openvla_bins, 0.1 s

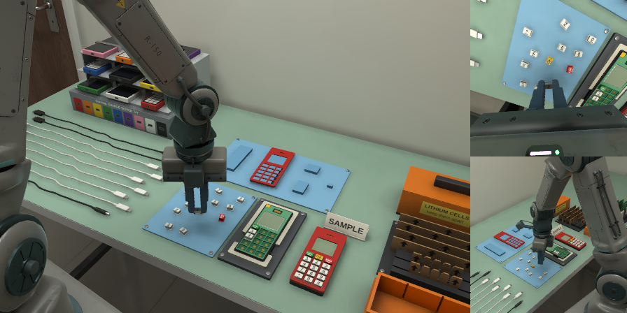R -71 93 808, -1 82 57, 100 0 0, 12. Base. Camera 588, 0 -82 -57

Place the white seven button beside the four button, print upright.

133 130 125 129 96 108 24 128 128 128
